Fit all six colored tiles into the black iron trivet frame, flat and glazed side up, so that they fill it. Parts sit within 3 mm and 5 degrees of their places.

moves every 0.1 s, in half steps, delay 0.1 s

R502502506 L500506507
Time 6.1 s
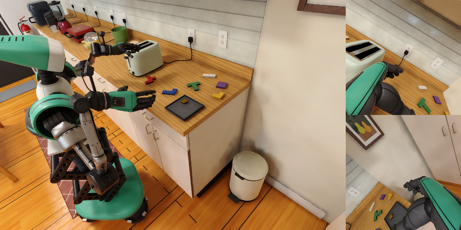C542 R455602404528535589593513466096t515488623i521606624m504606625r487607622l472604602e411665355 L428617531589541480477504403096t515512623i521394624m504394625r487393622l472396602e327650565

L503508508
Li501500500r500511501l500502501
Li502500500m501500500r500542494l502524507
Li502500500m502500500r502563467l506554496
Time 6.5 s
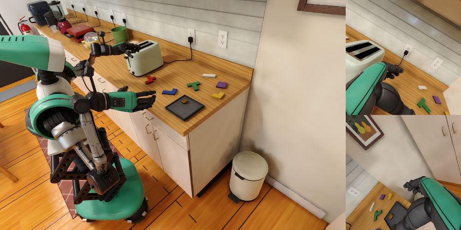C542 R455603404528535589593513466096t515488623i521606624m504606625r487607622l472604602e411665355 L429617531589541480477504403096t515512623i522395624m504394625r487400622l472398603e327650565

Lr503551448l507561468
Ll505539455
L500506507l501511465
Ll500499484
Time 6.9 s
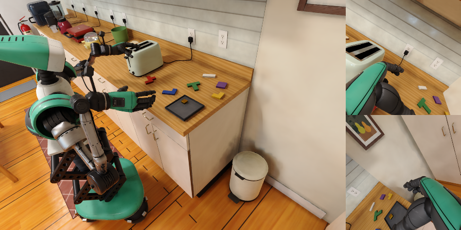C542 R455602404528535589593513466096t515488623i521606624m504606625r487607622l472604602e411665355 L429617531589541480477504403096t515512623i523394624m506394625r490460572l479463570e326650565

Lr500499495l500499494
Ll501500497 B502496497
B508487489
Lr500500499 B515474478
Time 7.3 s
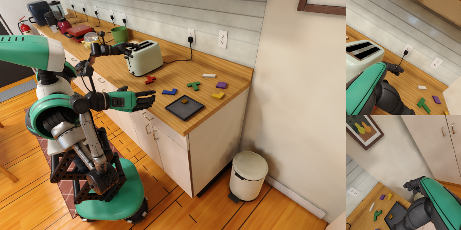C542 R455602403529535589593512465096t515488623i521606624m504606625r487607622l472604602e411665355 L429617530589541480476504403096t515512623i523394624m506394625r490460567l479461560e327650564

B521463469
L514498478 B525456463
B528448457
L497488471 B528445455
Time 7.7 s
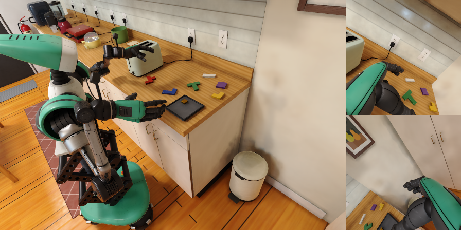C542 R468602384537536586589512456096t515488623i521606624m504606625r487607622l472604602e416667341 L454618513586541471467503406096t515512623i523394624m506394625r490460566l479461560e355650555

B526448458
B523456464
B519467472
R492494510 B512479482
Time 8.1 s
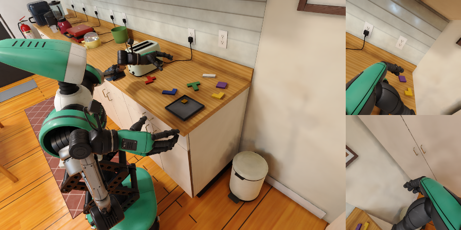C542 R478603352547535581583513447096t515488623i521606624m504606625r487607622l472604602e422667317 L479618481583542462456504410096t515512623i523394624m506394625r490460566l479461560e388650536

B506490491
B507492492
R493496507 B514485485
B523475476
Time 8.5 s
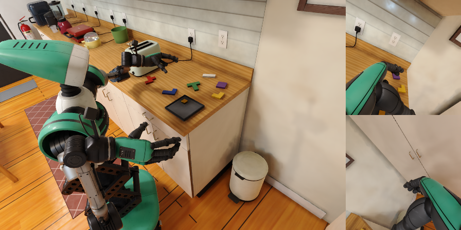C542 R478602345550535579582512444096t515488623i521606624m504606625r487607622l472604602e423667310 L484617475582541459453504412096t515512623i523394624m506394625r490460566l479461560e398650530

B530467468
B535461462
B537458459
B537459459
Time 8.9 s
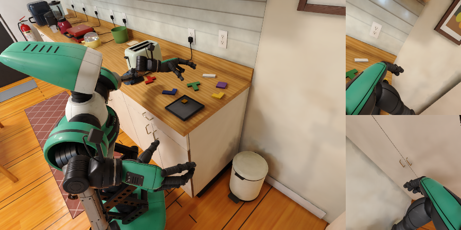C542 R489603322557535574576513436096t515488623i521606624m504606625r487607622l472604602e428667295 L507618450577541451445504417096t515512623i523394624m506394625r490460566l479461560e422650517

B535462461
B530466466
B524473473
B516482483
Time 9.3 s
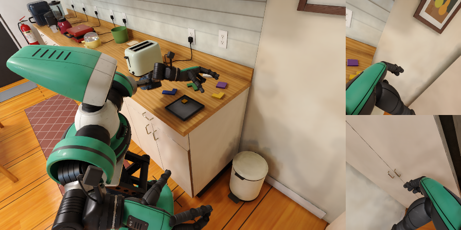C542 R495603298565535568568513428096t515488623i521606624m504606625r487607622l472604602e432667277 L527618423571541443436504423096t515512623i523394624m506394625r490460566l479461560e451650498

B508492492
hold
hold
hold
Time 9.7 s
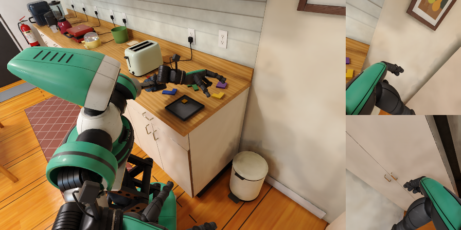C542 R495602293566535566567513427096t515488623i521606624m504606625r487607622l472604602e433667271 L530617418570541442435504424096t515512623i523394624m506394625r490460566l479461560e459650491

hold
hold
hold
hold
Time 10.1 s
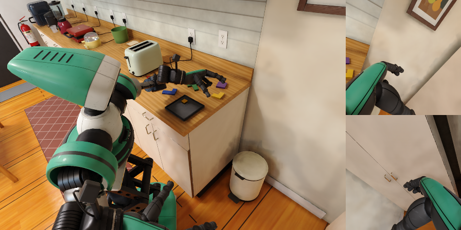C542 R496603292566535566567513427096t515488623i521606624m504606625r487607622l472604602e433667271 L530617417570541442435504424096t515512623i523394624m506394625r490460566l479461560e459650491

L502506513502500503500t500497501i500506501m500503500
L508514523504498507500t500492501i500511501m500508500
L517526544511496512500t500488501i501514501m500512500
L523538566515496519500t500488500i501505500m500512500
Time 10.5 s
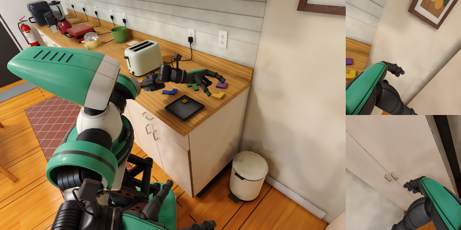C542 R495602293566535566567513427096t515488623i521606624m504606625r487607622l472604602e433667271 L531620421569545443435504424090t515507624i523403625m506399625r490460566l479461560e457650493

L529548586518494524500t500496500i500504500m500505500
L533552599522492529500t500499500i500501500e454466538
L533552603523492530500t500492501i500506500m500504500r500500499l500500499
L531552604524490532500t500497500i500501500m500502500r499500500
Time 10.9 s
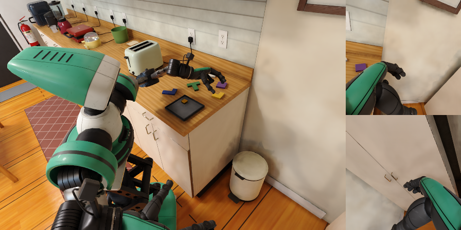C542 R495602293566535566567513427096t515488623i521606624m504606625r487607622l472604602e433667271 L538632443560567456438503421074t515498625i524410626m506408625r490460566l479461560e446643502

L530552605522490533500t500492500i500503500m500504500r500500499
L530552605522488533500t500502500i500498500m501500500r500500501
L528552606522488533500r500500501
L528550606521490532500t500504500m500499500r500500501l500500501
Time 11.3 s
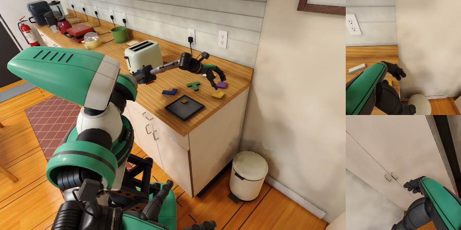C542 R495602293566535566567513427096t515488623i521606624m504606625r487607622l472604602e433667271 L543643463546583470443502418068t515494625i524411626m506410625r490460566l479461559e445641503

L526550608518490531500
L526550608518490531500r500500499
L525552609518490531500
L525552609517490529500
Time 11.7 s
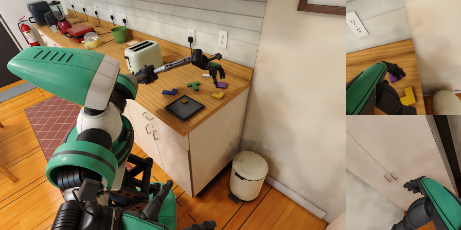C542 R495602293566535566567513427096t515488623i521606624m504606625r487607622l472604602e433667271 L548654486527595484448500415072t515497625i524410626m506410625r490460566l479461560e448640502

L523552610515492526500
L524550607514494524500
L521546599512496521500
L519540586511496517500
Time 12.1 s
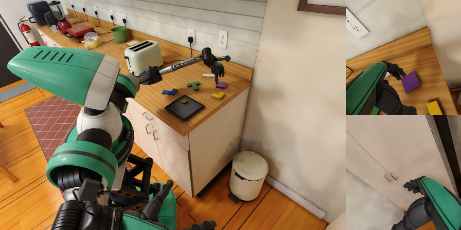C542 R495602293566535566567513427096t515488623i521606624m504606625r487607622l472604602e433667271 L553665510508600494452499412072t515497625i524410626m506410625r490460566l479461560e454641498

L512530562511496512500
L508518538507498507500
L504506517
hold
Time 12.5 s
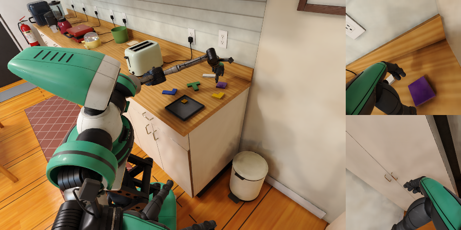C542 R495603293566535566567513427096t515488623i521606624m504606625r487607622l472604602e433667271 L555671522499600499454499411072t515497625i524410626m506410625r490460566l479461560e460641495

hold
L502500499
hold
L502502499
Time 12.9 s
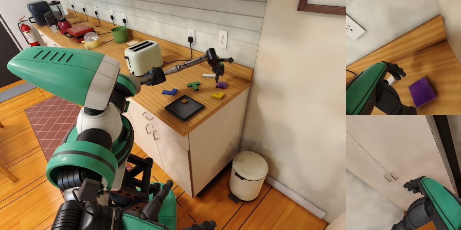C542 R495602293566535566567513427096t515488623i521606624m504606625r487607622l472604602e433667271 L555671522500600500454500411072t515497625i524410626m506410625r490460566l479461560e460641495

L506508494e502496499
L512516489
L519526485
L521536481
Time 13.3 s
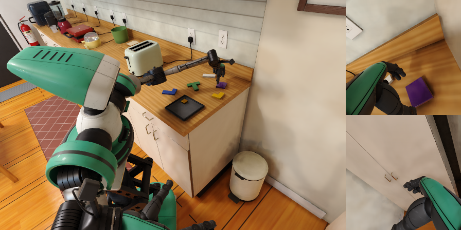C542 R495602293566535566567513427096t515488623i521606624m504606625r487607622l472604602e433667271 L557673520500600500454500411072t515497625i524410626m506410625r490460566l479461560e460641494

L515536487
L507530496
L502524499
L499520498t500499500i500502500m500503500
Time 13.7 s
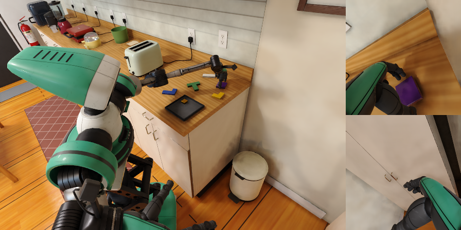C542 R496603293566535566567513427096t515488623i521606624m504606625r487607622l472604602e433667271 L559680518500600500454500411072t515497625i524410626m506410625r490460566l479461560e463643492

L500514500t500493500i500508500m500508500
L500508500t500489500i500511500m500512500
Lt500490500i500511500m500512500
Lt500490500i500508500m500512500
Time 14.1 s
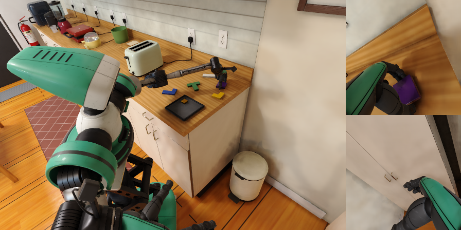C542 R495602293566535566567513427096t515488623i521606624m504606625r487607622l472604602e433667271 L559682518500600500454500411058t515491625i524418626m506418625r490460566l479461560e462644491

Lt500499500i500501500m501500500
Lt500493499i499502499m500502499r500500499l500499498
Lt500487499i499504499m500504499r500500497l501500497
Lt501485499i499506499m500505499l501500497
Lt501484499i500508500m500508499r500500497l501499497
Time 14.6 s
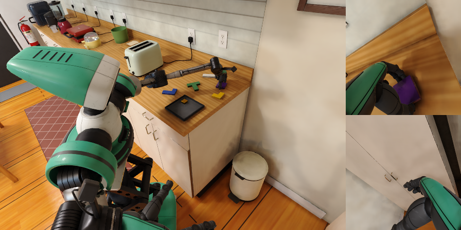C542 R495603293566535566567513427096t515488623i521606624m504606625r487607622l472604602e433667271 L559682518500600500454500411055t515490624i524420625m506420625r490460564l479461558e462644491

Lr500500497l501499497
hold
Li499508499r500500497l500500498
hold
L500502500r500499497l500500498
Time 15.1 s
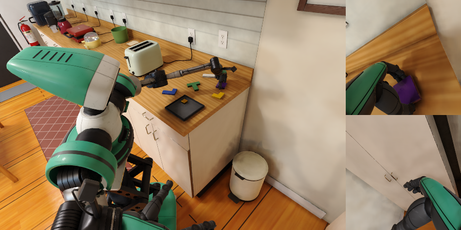C542 R495602293566535566567513427096t515488623i521606624m504606625r487607622l472604602e433667271 L559682518500600500454500411054t515490625i524421626m506420625r490460560l479460554e462644491

L500492500
L500480500
L500460500r499499499l500499499
L498448497500502500500
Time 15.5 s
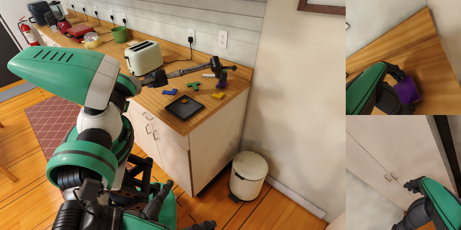C542 R496603293566535566567513427096t515488623i521606624m504606625r487607622l472604602e433667271 L559680518500600500454500411054t515490625i524421626m506420625r490459558l479460552e463644491

L494444487500518500500
L489448473500538500500r500499499l500499499
L480458460502556499500
L471470450500566500500
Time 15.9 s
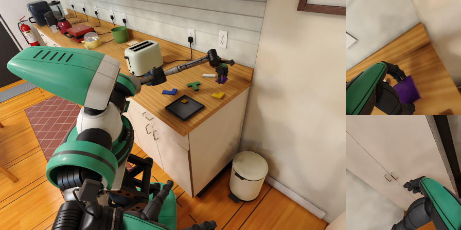C542 R496603293566535566567513427096t515488623i521606624m504606625r487607622l472604602e433667271 L558669514500600500438500421054t515490625i524421625m506420625r490458557l478458551e460641494

L458478441500570500500e426478547
L445484436500572500500
L433488432500570500500
L426490429498568501500
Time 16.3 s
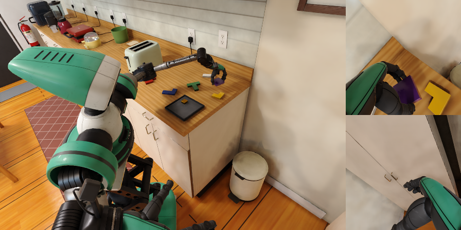C542 R496603293566535566567513427096t515488623i521606624m504606625r487607622l472604602e433667271 L548665502500600501408501461054t515490625i524421625m506420625r490458556l478458551e446637504

L422496427498564501500
L421500425498560501500
L418502425498558501500
L414506423498556501500
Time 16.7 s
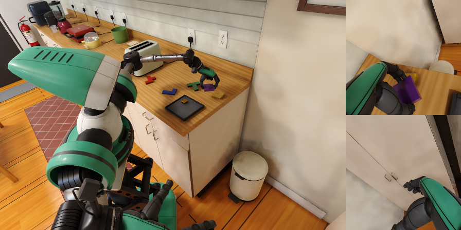C542 R495602293566535566567513427096t515488623i521606624m504606625r487607622l472604602e433667271 L532665487501600502400500505054t515490625i524421625m506420625r490458556l478458551e428621510

L410510420498556501500
L408514417497556502500
L410516416497556502500
L412516415498554501500
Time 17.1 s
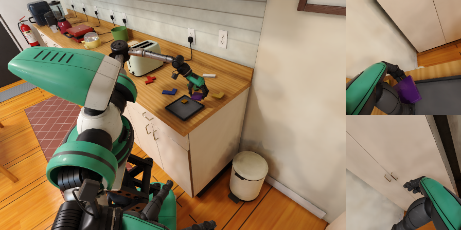C542 R495603293566535566567513427096t515488623i521606624m504606625r487607622l472604602e433667271 L513667470500600501410500544054t515490625i524421625m506420625r490458556l478458551e415604508

L422516423498548501500
L434514434498540501500
L454512454498530501500
L473508470498518501500
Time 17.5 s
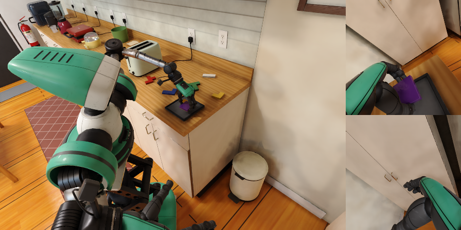C542 R495603293566535566567513427096t515488623i521606624m504606625r487607622l472604602e433667271 L497670455501600501429500571054t515490625i524421625m506420625r490458556l478458551e408601506

L488504486498508501500
L497500495
hold
hold
hold
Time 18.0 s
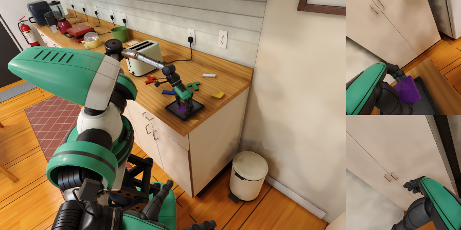C542 R495602293566535566567513427096t515488623i521606624m504606625r487607622l472604602e433667271 L495671452500600500433500574054t515490625i524421625m506420625r490458556l478458551e407601506

L497510502
L495520503498502501500
L495524503
L497520502
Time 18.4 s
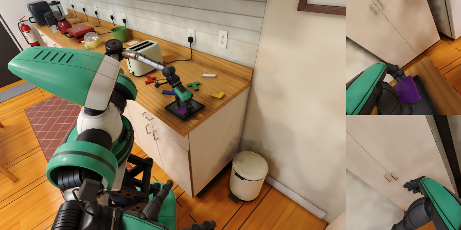C542 R495602293566535566567513427096t515488623i521606624m504606625r487607622l472604602e433667271 L494674453500600499434501575054t515490625i524421625m506420625r490458556l478458551e408601506

L498518501
L500516500
L499510498
L499502496
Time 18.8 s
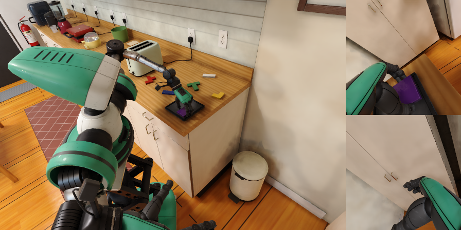C542 R495602293566535566567513427096t515488623i521606624m504606625r487607622l472604602e433667271 L494678453500600499434501575054t515490625i524421625m506421625r490458556l478458551e409602507

hold
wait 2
Lt500492500i500503500m500504500
L499500498502500499500t500500499i500501500m500501500
Lt500501500i500499500m500499500
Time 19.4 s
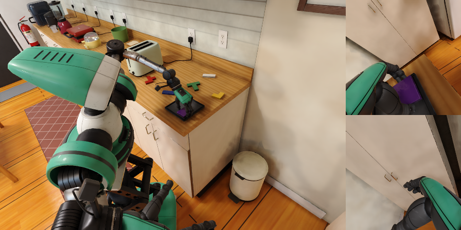C542 R495602293566535566567513427096t515488623i521606624m504606625r487607622l472604602e433667271 L494678452500600499434501575055t515491625i524421626m506421625r490458556l478458551e409602507

Lt500501500i500498500m500498500
Lt500501500i500497500m500497500
Lt500502500i500496500m500497500
Lt500504500i500492500m500491500r500500503l501502502
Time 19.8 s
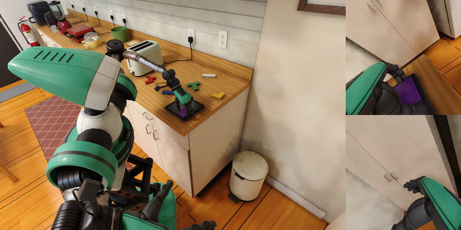C542 R495602293566535566567513427096t515488623i521606624m504606625r487607622l472604602e433667271 L494678452501600500434501575059t515493624i524419625m506419625r490458556l478458551e409602507

Lt500503500m500490500r500501504l501503503
Lt500501500i500496500m500493500r500503505l500502505
L500492500t500499500m500499500r500501505
L499480503t500501500i500498500m500499500r500500504l500500502
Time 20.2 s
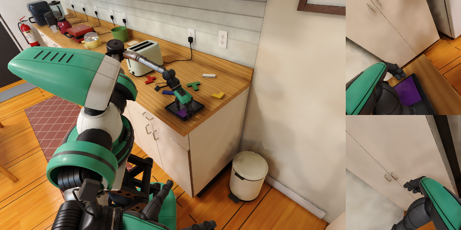C542 R495603293566535566567513427096t515488623i521606624m504606625r487607622l472604602e433667271 L494678452500600500434501575070t515496624i524412626m506409625r490460561l478461555e409602507

L494468516500496500500t500507500i500492500m500494500r500499503l501500502
L487460535500492500500t500512500i500487500m500488500r500500502
L479460565501484502500t500514499i500489500m500486500r500500502l501500502
L470466592501478502500m500491500l500500502
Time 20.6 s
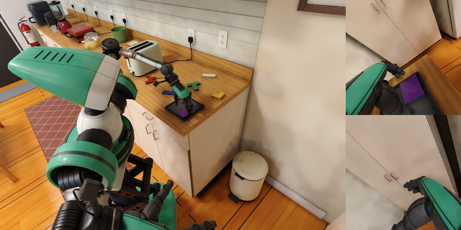C542 R495603293566535566567513427096t515488623i521606624m504606625r487607622l472604602e433667271 L493671457501600500431501572089t515505625i524400626m506401625r490460565l479461558e404599505

L467474609500476500500i500496499
L463480614500474500500
L464488615501474502500
L464496615501474502500
